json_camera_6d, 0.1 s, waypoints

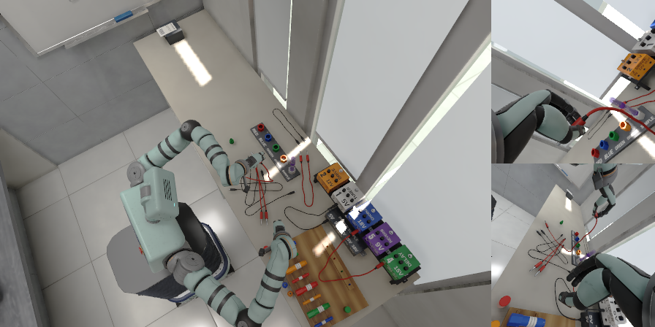R 127 275 1262, 8 42 90, -2 -90 43, 20, tips 13 23 104, 18 55 105, 3 56 105. L 57 -12 1330, 22 1 98, -70 69 15, 9, tips 12 -28 104, 18 -49 105, 4 -50 105. Base. Camera 1509, -8 -42 -90
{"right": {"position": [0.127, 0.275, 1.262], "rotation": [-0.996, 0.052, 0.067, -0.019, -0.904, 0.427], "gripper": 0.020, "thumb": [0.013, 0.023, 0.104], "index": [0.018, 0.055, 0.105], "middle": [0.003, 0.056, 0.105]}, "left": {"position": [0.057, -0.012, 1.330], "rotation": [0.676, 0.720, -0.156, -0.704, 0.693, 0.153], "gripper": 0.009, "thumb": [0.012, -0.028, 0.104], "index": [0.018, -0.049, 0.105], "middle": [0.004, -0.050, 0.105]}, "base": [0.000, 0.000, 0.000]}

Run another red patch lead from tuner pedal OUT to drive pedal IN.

{"right": {"position": [0.127, 0.275, 1.263], "rotation": [-0.996, 0.048, 0.069, -0.014, -0.905, 0.425], "gripper": 0.020, "thumb": [0.013, 0.023, 0.104], "index": [0.018, 0.056, 0.105], "middle": [0.003, 0.056, 0.105]}, "left": {"position": [0.083, -0.023, 1.263], "rotation": [0.602, 0.790, -0.120, -0.726, 0.603, 0.331], "gripper": 0.000, "thumb": [0.015, -0.046, 0.098], "index": [0.017, -0.038, 0.100], "middle": [0.003, -0.045, 0.103]}, "base": [0.000, 0.001, 0.000]}
